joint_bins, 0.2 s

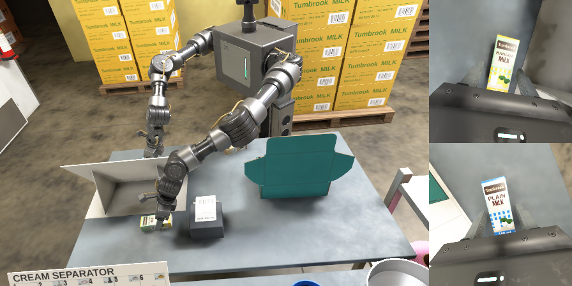R joints 91 -13 -128 57 -68 6 34, 614 -47 819, 19 -24 -95, -77 -64 0, 64. L joints 87 25 -120 58 -37 9 -77, 732 271 819, 36 -21 -91, -48 -88 1, 70. Torso joints 725. Base. Camera 833 955 1685, -38 -67 -63, -83 56 -9

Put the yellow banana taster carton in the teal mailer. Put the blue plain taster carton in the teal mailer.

124 129 129 125 128 124 125 144 124 126 128 123 131 128 127 155 128 128 128 128
